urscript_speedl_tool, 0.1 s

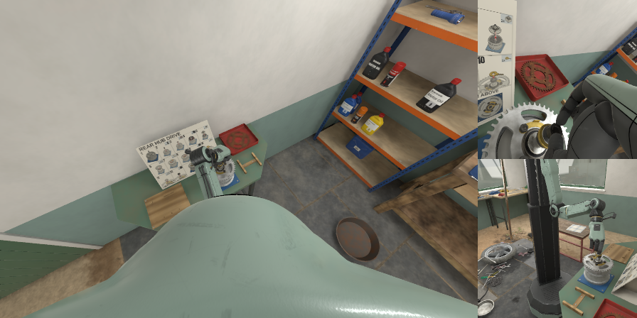R -103 790 475, -1 100 0, 55 1 84, 7, tips 22 37 128, 24 73 131, 8 54 75, -13 52 68. Base. Head -3 58. Camera 992, 0 85 53, 100 0 0

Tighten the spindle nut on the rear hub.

speedl(in_tool([-0.004, -0.005, 0.000, 0.00, -0.01, 1.55]), a=5)
rq_move(255)
set_thumb([0.000, 0.000, 0.000])
set_index([0.000, 0.000, 0.000])
set_middle([0.000, 0.000, 0.000])
set_ring([0.000, 0.000, 0.000])
set_base([0.000, 0.000, 0.00])
set_head([0.00, 0.00])
